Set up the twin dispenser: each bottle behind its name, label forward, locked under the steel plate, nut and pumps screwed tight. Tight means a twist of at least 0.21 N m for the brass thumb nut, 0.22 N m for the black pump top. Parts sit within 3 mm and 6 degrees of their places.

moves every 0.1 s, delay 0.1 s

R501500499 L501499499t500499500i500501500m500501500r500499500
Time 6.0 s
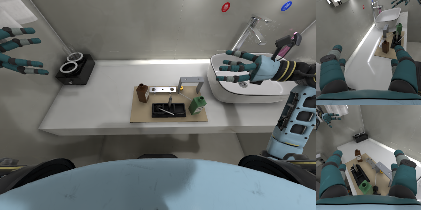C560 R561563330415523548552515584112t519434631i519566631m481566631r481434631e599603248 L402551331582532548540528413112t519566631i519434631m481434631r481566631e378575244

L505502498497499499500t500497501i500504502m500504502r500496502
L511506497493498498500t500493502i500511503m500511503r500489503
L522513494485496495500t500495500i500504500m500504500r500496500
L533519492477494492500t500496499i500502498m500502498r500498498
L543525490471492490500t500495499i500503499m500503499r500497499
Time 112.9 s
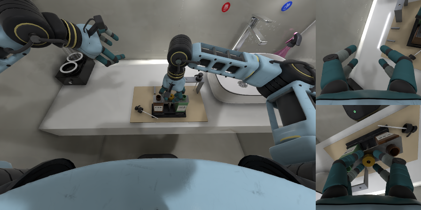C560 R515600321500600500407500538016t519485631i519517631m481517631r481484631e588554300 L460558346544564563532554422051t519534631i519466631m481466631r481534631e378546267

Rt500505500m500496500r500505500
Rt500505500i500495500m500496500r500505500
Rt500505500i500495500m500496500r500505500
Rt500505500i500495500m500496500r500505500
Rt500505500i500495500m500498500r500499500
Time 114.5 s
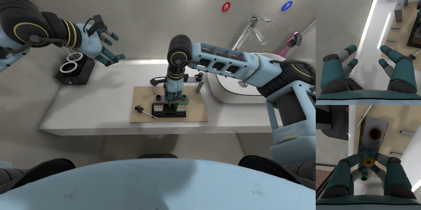C560 R515600321500600499509501600000t519495629i519507629m481508629r481494630e588554300 L460558346544564563532554422051t519534631i519466631m481466631r481534631e378546267

R501499499501568500500
R501499499501568500500t499507497m500489495
R501499499501568500500
R501499499500568500500
R501499499500568500500
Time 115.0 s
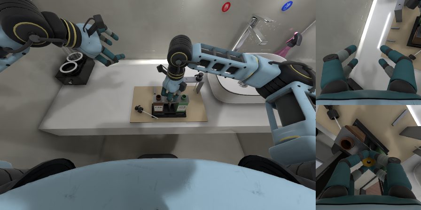C560 R515600321500600500586500551000t519495629i519507629m481507629r481494630e588555300 L460558346544564563532554422051t519534631i519466631m481466631r481534631e378546267

R501499498500568500500
R501499498500568500500
R501499498500568500500
R501499498500569500500
R501499498500569500500
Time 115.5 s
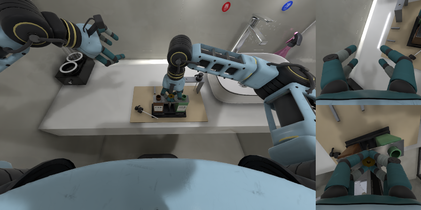C560 R515600321500600500581500442000t519495629i519507629m481507629r481494630e588557300 L460558345544564563532554422051t519534631i519466631m481466631r481534631e378546266

R501499498500568500500
R501499498500568500500
R501499498500568500500
R501499498500568500500
R501499498500568500500
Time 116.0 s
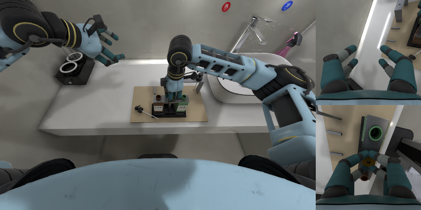C560 R515600321500600500491500400000t519495629i519507629m481507629r481494630e588559300 L460558345544564563532554422051t519534631i519466631m481466631r481534631e378546266

R500499498500568500500
R500499498500568500500e500493501
R500499498500568500500
R500499498500568500500
R500499498500568500500
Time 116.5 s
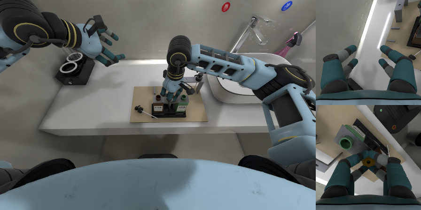C560 R515601321501600500414501449000t519495629i519507629m481507629r481494630e587558300 L460558345544564563532554422051t519534631i519466631m481466631r481534631e378546266

R500499498500556501500
R500499498500534501500
hold
hold
hold
